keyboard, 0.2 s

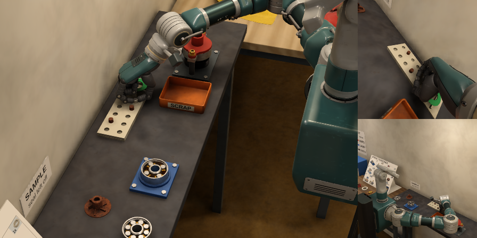R -110 1016 1190, -2 99 -11, -97 -5 -22, 1, tips 18 34 106, 19 57 108, 6 43 71, -10 40 62, -21 39 56. Camera 1025, 0 67 74, 100 -1 0

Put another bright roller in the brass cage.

> r1 x1 thumb 0 1 0 index -1 -1 0 middle 0 0 -2 ring 0 0 -1 little 1 1 -2
